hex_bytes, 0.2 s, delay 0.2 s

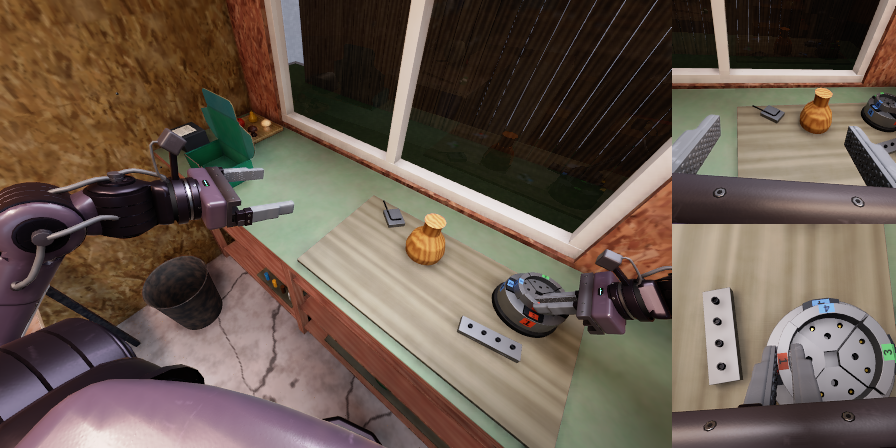R 443 530 252, -46 82 34, 60 1 80, 11. L -118 302 361, 78 31 54, 58 -3 -81, 110. Base. Camera 639, 0 74 68, 100 0 0

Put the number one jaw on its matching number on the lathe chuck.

7F3808814800800800FFA7FF7FC805800800800000800800800
